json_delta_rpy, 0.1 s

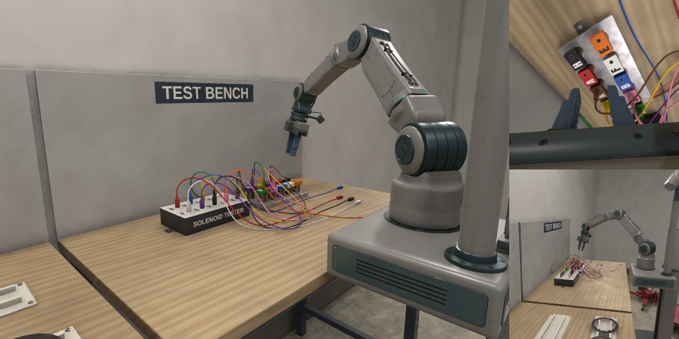R 643 -243 180, 18 14 -97, -88 46 -10, 34. Base. Camera -201 786 377, 70 -69 -20, -70 -71 -1

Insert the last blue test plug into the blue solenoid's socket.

{"arm": {"position": {"x": -6.0, "y": -15.0, "z": -1.1}, "rotation": {"roll": -3.8, "pitch": 0.9, "yaw": 1.1}}}
